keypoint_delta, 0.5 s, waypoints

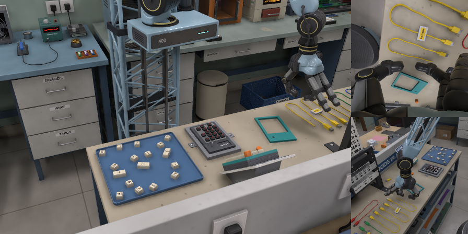R 478 614 1087, 6 100 -7, 61 -9 -79, 27, tips 0 -26 158, 30 122 159, 0 24 160, -30 122 159. Camera 686, 1 55 84, 100 -1 0

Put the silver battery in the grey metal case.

R579526509504501499499497485t500500500i500503497m500500500r500503497
